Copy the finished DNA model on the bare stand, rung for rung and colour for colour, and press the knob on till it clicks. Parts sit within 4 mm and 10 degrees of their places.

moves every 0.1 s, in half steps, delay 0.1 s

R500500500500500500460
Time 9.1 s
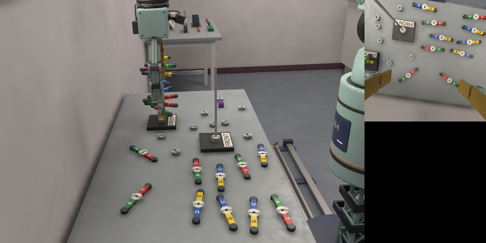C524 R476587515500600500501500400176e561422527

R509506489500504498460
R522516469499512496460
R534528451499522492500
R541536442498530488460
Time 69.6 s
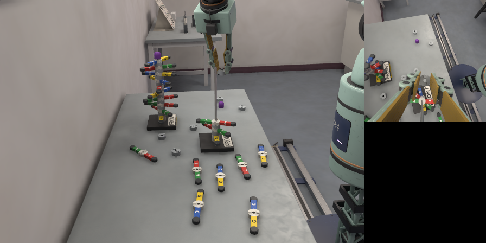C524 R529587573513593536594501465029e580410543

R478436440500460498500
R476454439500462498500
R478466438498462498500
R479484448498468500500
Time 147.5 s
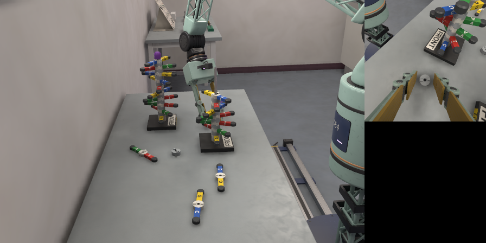C524 R523650595521583449407500463050e540468615

hold
hold
R500500500500500500470
hold
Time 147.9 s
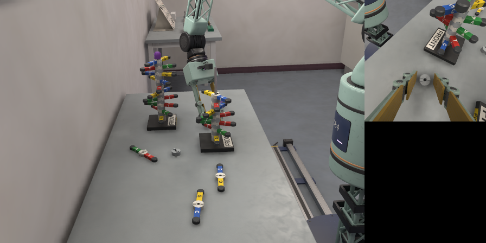C524 R523650595520584449407500463050e540468615

R500500500
hold
hold
hold
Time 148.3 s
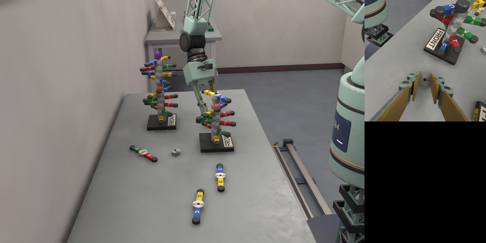C524 R523650595520584449407500463029e540468615

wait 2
R499474494500498500500
R498446486500496500500
R499416478502490500500
R498402472500486500500
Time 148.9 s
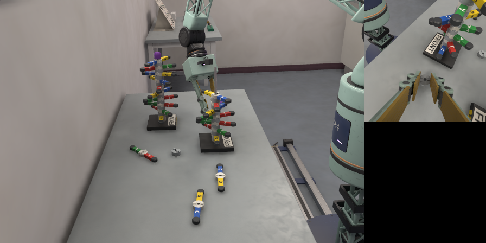C524 R523643593521584450408500461029e542464613

R496390468500484498500
R496388468498482498500
R494388471497480496500
R495390474496478497500
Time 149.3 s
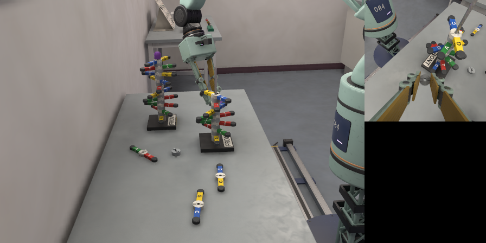C524 R522620587525585454413499451029e549447600

R494388473496476497500
R494390471496476497500
R493390465497474496500
R494394458497470496500
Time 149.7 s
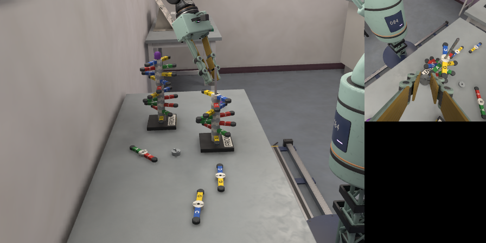C524 R521597581533585459422500437029e557433587

R498402442497468496500
R501414429497470496500
R503430413497472496500
R506446408497474496500
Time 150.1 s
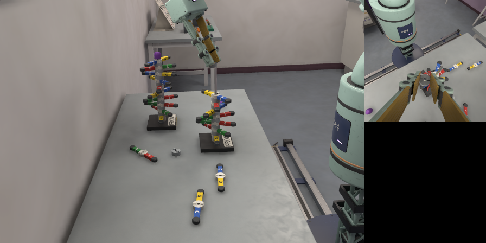C524 R521578569541585467437500422029e564423572

R506472423496482497500
R505492447496490497500
R503504473
R501506490496500499500
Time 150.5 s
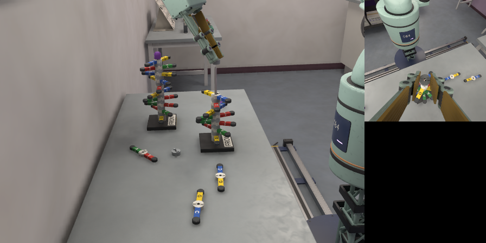C524 R522573555546584472447501415029e566420560

hold
hold
hold
R500502500
R500506498
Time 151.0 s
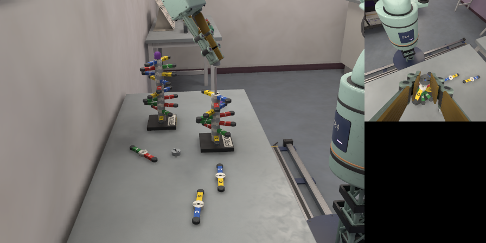C524 R522573555546584471447500415029e565420560

R500510498
R500512500
R500512500
R500512500
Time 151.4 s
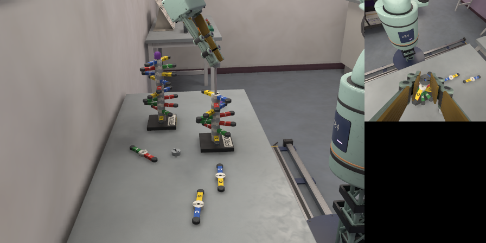C524 R522575555546584471447500415029e564421560

R500512500
R500510500
hold
hold
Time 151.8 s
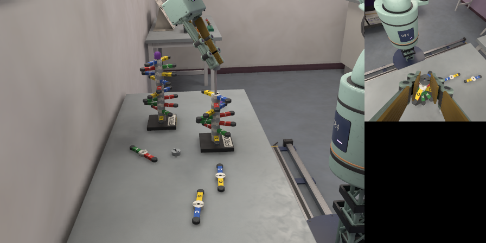C524 R522577555546584471447500415029e563422561

hold
R500528500
R500556500
R500576500500498500500
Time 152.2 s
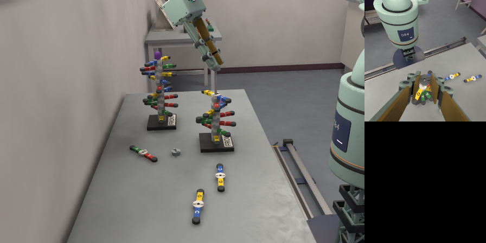C524 R522579555546584471447500415029e562423561

R500576500
R500566500
R500556500
R500538500
